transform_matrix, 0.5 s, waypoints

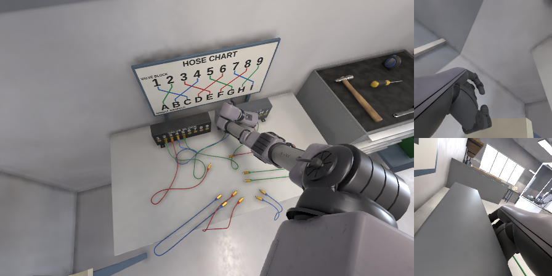R 262 -664 42, -11 -31 -95, -89 -39 23, 0, tips 7 39 106, 22 55 109, 5 45 63, -12 43 56, -28 40 51. L 402 313 295, 48 16 -86, -87 21 -44, 12, tips 16 -28 108, 23 -66 109, 5 -43 74, -11 -40 66, -27 -38 59. Base. Head -58 62. Camera 192 -54 895, 24 -40 -88, -85 -52 0
right matrix: 0.435 -0.893 -0.111 0.262 -0.870 -0.386 -0.306 -0.664 0.231 0.230 -0.945 0.042; gripper: 0.000; thumb: 0.007 0.039 0.106; index: 0.022 0.055 0.109; middle: 0.005 0.045 0.063; ring: -0.012 0.043 0.056; little: -0.028 0.040 0.051
left matrix: -0.113 -0.871 0.477 0.402 -0.965 0.210 0.156 0.313 -0.236 -0.443 -0.865 0.295; gripper: 0.012; thumb: 0.016 -0.028 0.108; index: 0.023 -0.066 0.109; middle: 0.005 -0.043 0.074; ring: -0.011 -0.040 0.066; little: -0.027 -0.038 0.059
base: 0.000 0.000 0.000
head: -1.018 1.083

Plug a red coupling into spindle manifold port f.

right matrix: 0.439 -0.893 -0.098 0.262 -0.866 -0.392 -0.309 -0.662 0.237 0.221 -0.946 0.042; thumb: 0.019 0.054 0.098; index: 0.020 0.036 0.095; little: -0.027 0.040 0.051
left matrix: -0.112 -0.870 0.480 0.406 -0.966 0.210 0.154 0.311 -0.235 -0.446 -0.864 0.296
head: -1.017 1.083
